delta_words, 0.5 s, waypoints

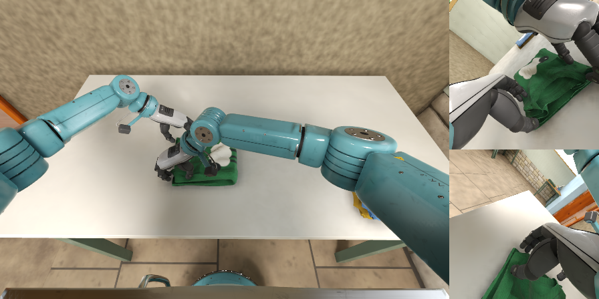R -136 528 282, 0 100 1, -100 0 -3, 41, tips 15 19 124, 21 75 125, 4 76 125. L -139 524 418, 11 99 1, -99 11 -5, 52, tips 15 -14 124, 21 -80 125, 4 -80 125. Base. Head 0 54. Camera 1363, 0 81 58, 100 0 0

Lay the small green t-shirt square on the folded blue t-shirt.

R down 12 close 1t500500500i500500500m500500500 L down 13 open 1t500500500i500501500m500501500 B501499500
